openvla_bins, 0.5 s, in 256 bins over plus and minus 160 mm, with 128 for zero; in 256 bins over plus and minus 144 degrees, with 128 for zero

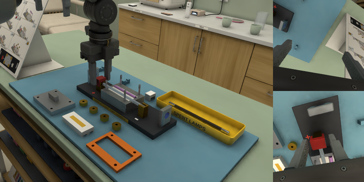R -113 -40 765, -7 88 48, 70 -30 65, 44. L -270 -261 778, -7 88 48, -87 -29 40, 110. Camera 1258, 7 -88 -48

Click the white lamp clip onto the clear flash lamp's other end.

128 118 123 128 128 128 102 128 128 128 128 128 128 255
